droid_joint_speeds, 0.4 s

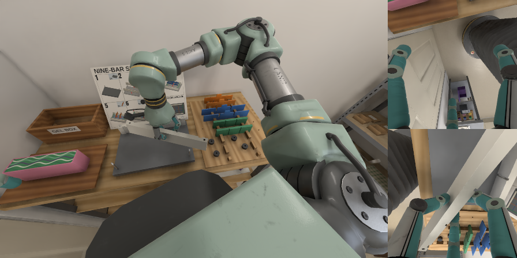R joints 106 27 -99 118 -110 99 -78, 408 -82 152, 1 -1 -100, 73 -69 1, 31, tips 0 -13 147, 22 18 148, -22 18 148. L joints 129 65 -93 127 -105 133 -72, 315 303 299, 0 0 -100, 0 -100 0, 142, tips 0 82 147, 71 -41 147, -71 -41 147. Torso joints 361. Base. Head -28 50. Camera 93 -35 541, 56 -30 -77, -47 -88 0

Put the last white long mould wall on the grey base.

[-0.01, -0.33, 0.01, -0.07, 0.04, -0.09, -0.40, 0.89, 0.000, 0.000, 0.000, 0.000, 0.000, 0.000, 0.000, 0.000, 0.000, 0.00, 0.00, 0.00, 0.00, 0.00, 0.00, 0.00, 0.00, 0.000, 0.000, 0.000, 0.000, 0.000, 0.000, 0.000, 0.000, 0.000, 0.000, 0.000, 0.000, 0.000, 0.00, 0.00]
